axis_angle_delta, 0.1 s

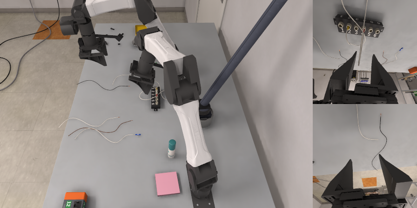R 397 -296 114, -6 1 -100, 0 100 1, 75. L 215 -112 87, 33 4 -94, 9 99 8, 44. Camera 236 588 796, -5 -65 -76, -100 8 0

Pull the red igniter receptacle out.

left position: -2.7 -0.1 -1.8; rotation: 0.11 -0.99 -0.06 0.6
